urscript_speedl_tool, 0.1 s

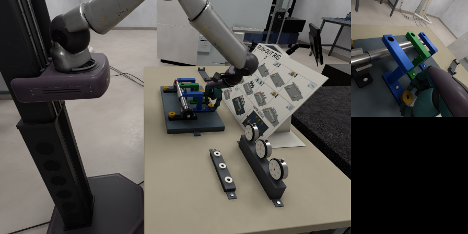R 168 417 742, -1 100 -1, -54 0 84, 17, tips 15 25 124, 15 69 125, 7 44 76, -9 40 68, -21 39 61. Base. Camera 1331, 2 55 84, 100 -4 0

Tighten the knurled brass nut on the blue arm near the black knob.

speedl(in_tool([0.000, 0.000, 0.000, 0.00, 0.00, 0.00]), a=5)
rq_move(218)
set_thumb([-0.054, 0.030, -0.002])
set_index([0.056, -0.031, 0.000])
set_middle([0.000, 0.000, 0.000])
set_ring([0.000, 0.000, 0.000])
set_little([0.000, 0.000, 0.000])
set_base([0.000, 0.000, 0.00])
